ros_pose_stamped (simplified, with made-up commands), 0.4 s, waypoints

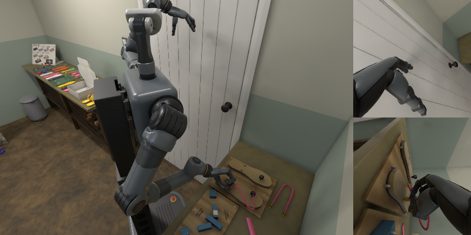R 339 -261 44, 28 -71 -65, 96 19 20, 0, tips 17 42 108, 25 56 109, 6 44 74, -13 40 66. L 353 372 659, 27 19 -95, -91 37 -19, 96, tips 17 13 122, 29 -106 123, 6 -107 125, -18 -107 121. Base. Camera -68 -663 848, 27 77 -58, 94 -35 -3
right_pose: {position: {x: 0.3392, y: -0.2609, z: 0.0437}, orientation: {x: 0.608, y: 0.674, z: -0.188, w: 0.376}}
right_gripper: {position: 0.0000}
right_thumb: {thumb_x: 0.0171, thumb_y: 0.0424, thumb_z: 0.1077}
right_index: {index_x: 0.0248, index_y: 0.0562, index_z: 0.1085}
right_middle: {middle_x: 0.0056, middle_y: 0.0441, middle_z: 0.0744}
right_ring: {ring_x: -0.0131, ring_y: 0.0401, ring_z: 0.0664}
left_pose: {position: {x: 0.3534, y: 0.3720, z: 0.6594}, orientation: {x: -0.563, y: 0.810, z: 0.000, w: 0.166}}
left_gripper: {position: 0.0960}
left_thumb: {thumb_x: 0.0169, thumb_y: 0.0127, thumb_z: 0.1219}
left_index: {index_x: 0.0291, index_y: -0.1060, index_z: 0.1235}
left_middle: {middle_x: 0.0056, middle_y: -0.1069, middle_z: 0.1246}
left_ring: {ring_x: -0.0180, ring_y: -0.1070, ring_z: 0.1210}
base: {forward: 0.0000, left: 0.0000, turn_left: 0.000}

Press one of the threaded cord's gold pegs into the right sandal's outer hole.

right_pose: {position: {x: 0.3417, y: -0.2599, z: 0.0416}, orientation: {x: 0.601, y: 0.681, z: -0.171, w: 0.382}}
right_thumb: {thumb_x: 0.0183, thumb_y: 0.0479, thumb_z: 0.1046}
right_index: {index_x: 0.0247, index_y: 0.0508, index_z: 0.1064}
right_middle: {middle_x: 0.0056, middle_y: 0.0441, middle_z: 0.0692}
right_ring: {ring_x: -0.0132, ring_y: 0.0402, ring_z: 0.0610}
left_pose: {position: {x: 0.3532, y: 0.3714, z: 0.6597}, orientation: {x: -0.563, y: 0.810, z: 0.001, w: 0.166}}
base: {forward: -0.0005, left: 0.0000, turn_left: 0.000}
